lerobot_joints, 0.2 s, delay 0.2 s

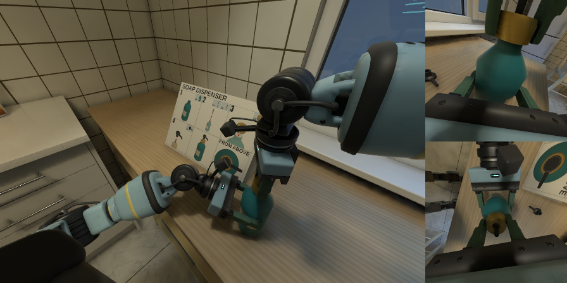R joints 145 8 -102 91 -66 82 152, 465 25 179, 0 0 -100, 96 29 0, 41. L joints 62 36 -42 113 -83 48 -48, 466 17 82, 9 -96 -25, -100 -9 0, 75. Torso joints 356. Base. Camera 211 35 472, 74 32 -60, 40 -92 0
{"right_j1.pos": 145.2, "right_j2.pos": 8.0, "right_j3.pos": -102.3, "right_j4.pos": 91.4, "right_j5.pos": -65.8, "right_j6.pos": 81.5, "right_j7.pos": 152.2, "right_grip.pos": 37, "left_j1.pos": 61.9, "left_j2.pos": 35.7, "left_j3.pos": -42.0, "left_j4.pos": 112.5, "left_j5.pos": -82.5, "left_j6.pos": 47.5, "left_j7.pos": -47.5, "left_grip.pos": 68, "t1.pos": 356.3, "forward.pos": 0.0, "left.pos": 0.0, "turn_left.pos": 0.0}

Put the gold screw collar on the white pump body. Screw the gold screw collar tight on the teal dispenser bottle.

{"right_j1.pos": 145.1, "right_j2.pos": 8.5, "right_j3.pos": -102.3, "right_j4.pos": 91.9, "right_j5.pos": -66.1, "right_j6.pos": 80.7, "right_j7.pos": 152.7, "right_grip.pos": 47, "left_j1.pos": 61.6, "left_j2.pos": 35.6, "left_j3.pos": -41.9, "left_j4.pos": 112.3, "left_j5.pos": -82.1, "left_j6.pos": 47.5, "left_j7.pos": -47.9, "left_grip.pos": 61, "t1.pos": 356.2, "forward.pos": 0.0, "left.pos": 0.0, "turn_left.pos": 0.0}
